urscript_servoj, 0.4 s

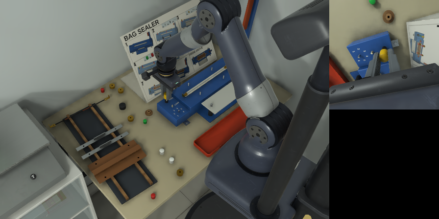R joints 3 45 92 0 43 -88, 504 -24 92, 0 0 -100, 100 -10 0, 20. Torso joints 532. Base. Camera -176 714 1185, 44 -47 -76, -73 -68 0
servoj([0.0555, 0.7941, 1.6041, 0.0008, 0.7445, -1.5312])
rq_move(209)
set_torso([0.532])
set_base([0.000, 0.000, 0.0000])

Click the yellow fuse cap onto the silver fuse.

servoj([0.0559, 0.8347, 1.6033, 0.0010, 0.7048, -1.5317])
rq_move(255)
set_base([0.000, 0.000, 0.0001])
